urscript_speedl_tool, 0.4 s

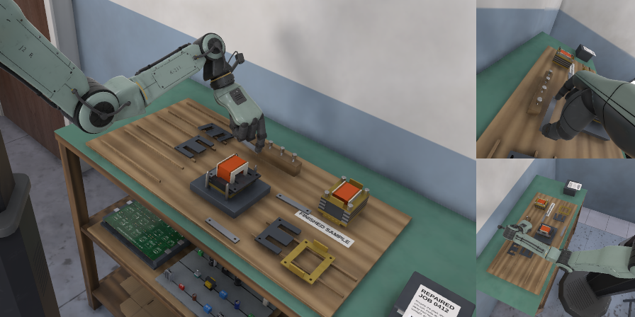R 82 674 1007, 10 99 10, 67 1 -75, 46, tips 20 12 149, 19 101 150, 8 54 76, -13 51 67. Base. Camera 744, 5 59 80, 100 -9 0

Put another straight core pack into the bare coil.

speedl(in_tool([-0.055, 0.089, -0.106, 0.16, 0.02, -0.95]), a=5)
rq_move(187)
set_thumb([0.000, 0.000, 0.000])
set_index([0.000, 0.000, 0.000])
set_middle([0.000, 0.000, 0.000])
set_ring([0.000, 0.000, 0.000])
set_base([0.000, 0.000, 0.000])
